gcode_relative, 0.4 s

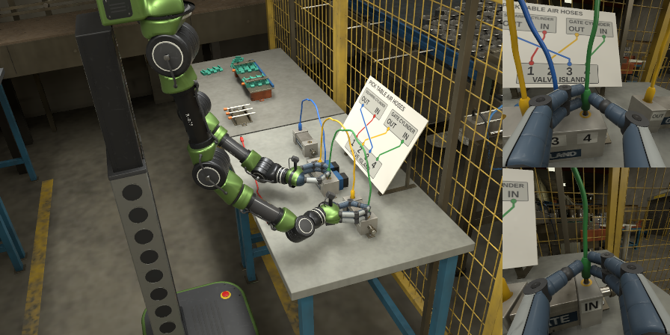R 599 -320 953, 98 -22 1, -22 -97 6, 6, tips 0 -13 143, 12 10 146, -12 11 146. L 568 -66 953, 99 -13 1, -13 -99 -5, 6, tips 0 11 142, 12 -11 146, -12 -12 146. Base. Camera -26 -1524 2003, 18 82 -54, 96 -26 -9

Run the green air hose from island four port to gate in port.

T1 G91 G1 X0.1 Y0.3 Z-1.1 A0.0 B0.0 C0.0 S0.0
T2 G91 G1 X-0.4 Y-0.5 Z-2.4 A0.0 B0.0 C0.0 S0.0
